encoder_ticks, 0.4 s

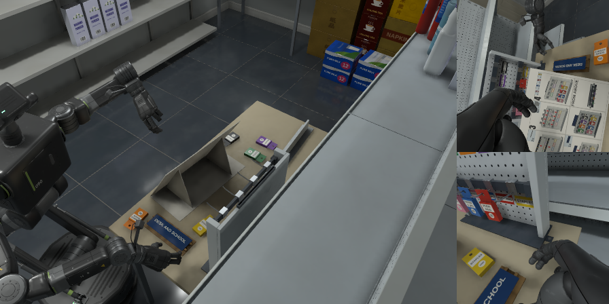R joints 77 37 -78 88 64 -44 79, 610 -58 86, -3 67 -74, 98 -13 -15, 62, tips 15 8 124, 24 86 126, 6 85 125, -10 41 66, -21 39 59. L joints 94 72 -45 120 93 -91 -17, 415 310 340, 35 31 -88, -56 83 7, 64, tips 15 -7 124, 24 -86 125, 7 -86 126, -10 -40 66, -21 -39 60. Torso joints 231. Base. Camera 1029 -619 1279, -22 66 -71, 95 32 0
2923,2468,1162,3051,2774,1543,2946,62,15,8,124,24,86,126,6,85,125,-10,41,66,-21,39,59,3120,2865,1540,3416,3109,1012,1853,64,15,-7,124,24,-86,125,7,-86,126,-10,-40,66,-21,-39,60,231,0,0,2048

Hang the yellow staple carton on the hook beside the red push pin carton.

2984,2218,1085,2912,2543,1357,3184,63,15,8,124,24,86,126,6,85,125,-10,41,66,-21,39,59,3120,2866,1541,3416,3111,1012,1853,64,15,-7,124,24,-86,125,7,-86,126,-10,-40,66,-21,-40,59,231,0,0,2048
